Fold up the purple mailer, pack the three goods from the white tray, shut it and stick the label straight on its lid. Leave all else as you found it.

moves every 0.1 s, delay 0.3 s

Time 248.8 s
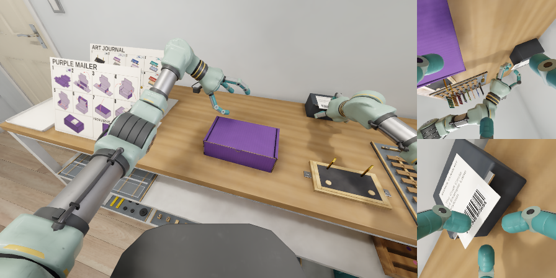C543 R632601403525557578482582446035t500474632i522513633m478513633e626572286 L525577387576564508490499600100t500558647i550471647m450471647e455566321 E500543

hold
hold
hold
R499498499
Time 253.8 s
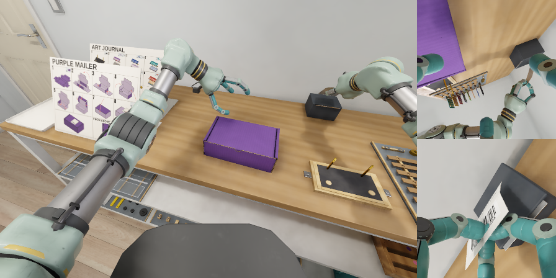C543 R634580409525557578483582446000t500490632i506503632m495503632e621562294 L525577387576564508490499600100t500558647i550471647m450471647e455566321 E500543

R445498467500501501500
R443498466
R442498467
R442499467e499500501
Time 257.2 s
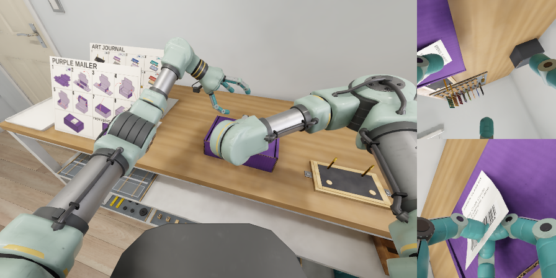C543 R530592355527557577480582446000t500490632i506503632m495503632e581542318 L525576387576564508490499600100t500558647i550471647m450471647e456565321 E500543

L515504491
L531510485
L544515480
L543515481
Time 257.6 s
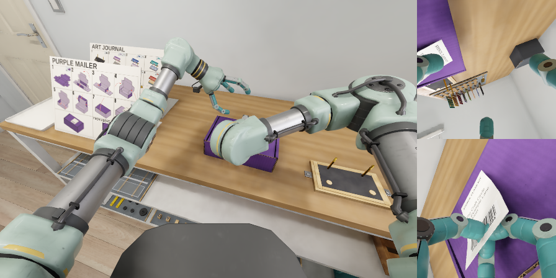C543 R530593355527557577480582446000t500490632i506503632m495503632e581542318 L525576387576564508490499600100t500558647i550471647m450471647e456565321 E500543

L532515486501500500500
L517515491
L505514496
L500512497
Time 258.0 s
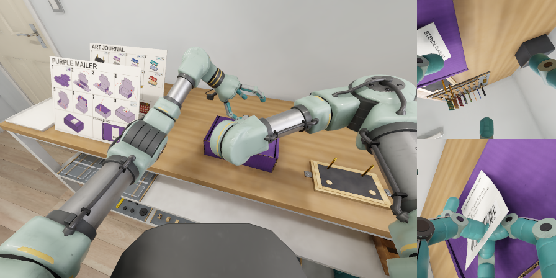C543 R530593355527557577480582446000t500490632i506503632m495503632e581542318 L539582381576564508490499600100t500558647i550471647m450471647e462570320 E500543

L499507498
hold
R500498498 Li504500500
Li506500500
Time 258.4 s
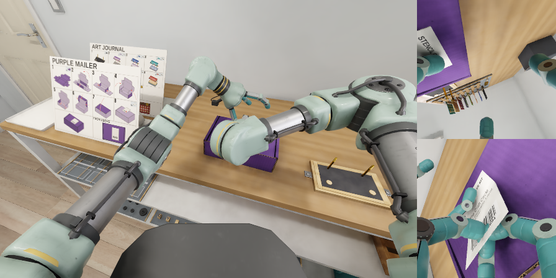C543 R530593355527557577480582446000t500490632i506503632m495503632e581542318 L542587380576564509490498599098t500558647i548471647m450471647e464575318 E500543

hold
Rt500510492i485492487m514492487 Li507500500
Rt500504497i494497496m505497496 Li508500500
Rt500499500i501500500m499500500 Li509500500
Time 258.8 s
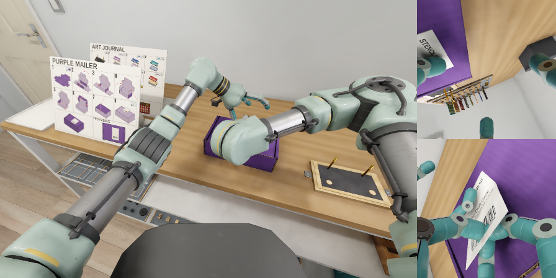C543 R530593355527557577480582446000t500490632i506503632m495503632e581543318 L542587380576564509490498600098t500558647i546471646m450471647e464575318 E500543

Rt500498500i502501500m498501500
Rt500496500i503502500m497502500 Li510499500
Rt500496500i503502500m496502500 Li510499500
Rt500493500i508505500m490506500 L499502499i511499500
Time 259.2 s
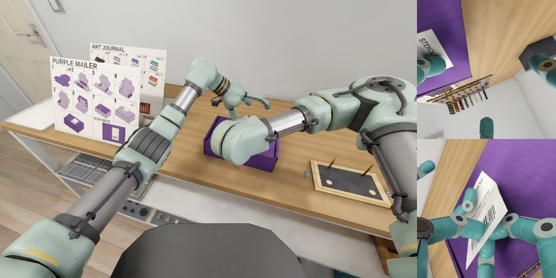C543 R530593355527557577480582446000t500489632i507503633m494503633e581543318 L542587380576564508490498600098t500558647i547471646m450471647e464575319 E500543

Rt500496500i508505499m488506500
Ri505504499m488506500 Li511499500
Rm490504500 Li511498499
Li512498499
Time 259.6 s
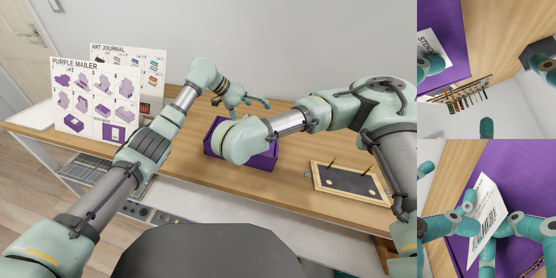C543 R530593355527557577480582446012t500483632i512507633m491507631e581543318 L542587380576564508490499600098t500558647i548471647m450471647e464575319 E500543

Rm493501501
Rm496500501 Li512498499
Rm499499501
Rm501499501
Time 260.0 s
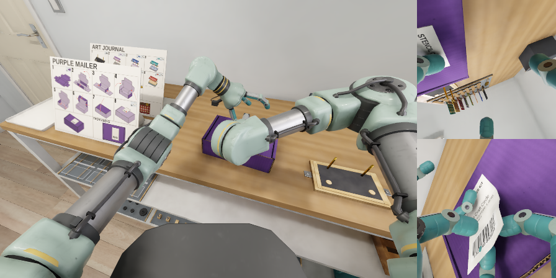C543 R530593355527557577480582446023t500482632i516509632m480512632e581543318 L542587380576564508490499600099t500558647i549472647m450471647e464574319 E500543

Rm503498501 Li512498499
Rm504498500 Li513497499
Rm505498499
Rm505498499
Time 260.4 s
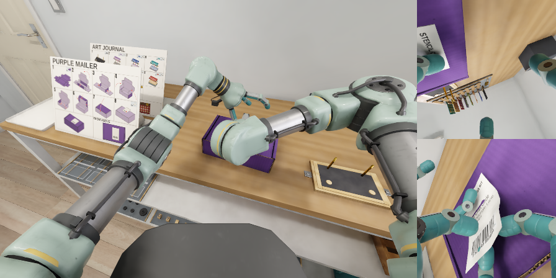C543 R530592355527557577480582446023t500482632i516509632m480511633e581543318 L542587380576564508490499600099t500558647i549472647m450471647e464574319 E500543

R500499499m506499499
Rm502500499 Li514497499
hold
R496495489m499500500
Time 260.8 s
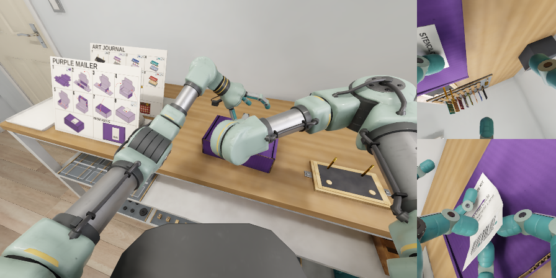C543 R530592355527557577480582446020t500482632i516509632m484509633e581543318 L542587380576564508490499600099t500558647i549472647m450471647e464575319 E500543

R492491476
R491491463499500500500
R495497458498500500500 Li514496499
R502505457496501500500
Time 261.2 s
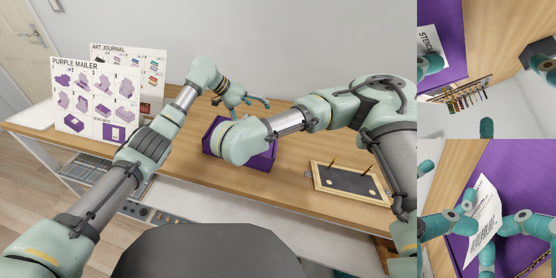C543 R529591352527557577480582447019t500482632i516509632m485509632e579539318 L542586380576564508490499600099t500558647i549471647m450471647e464574319 E500543

R506511459496501501500e485486500 Li515496499
R508520467496501501500
R508530478 Li515496498
R508535490
